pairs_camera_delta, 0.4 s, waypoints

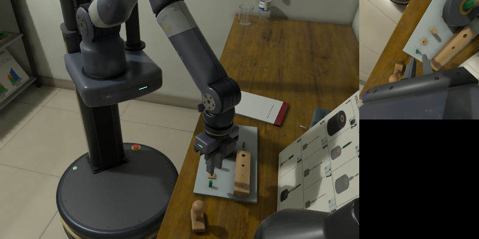R 91 123 872, 0 79 62, 76 -40 52, 19. Base. Camera 716, 1 -79 -61

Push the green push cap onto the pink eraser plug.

position x=-3 y=+49 z=+28 rotation rx=-0.4 ry=+5.0 rz=+4.2 | base forward=+0 left=+0 turn_left=+0.0
